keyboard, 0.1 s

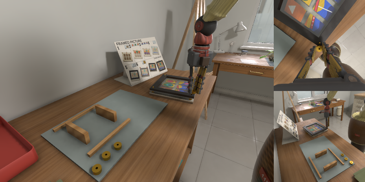R 270 295 612, 0 100 0, 98 0 19, 23. Base. Camera 1218, -1 44 90, 100 1 0

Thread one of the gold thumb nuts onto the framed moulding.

> a1 w4 x5
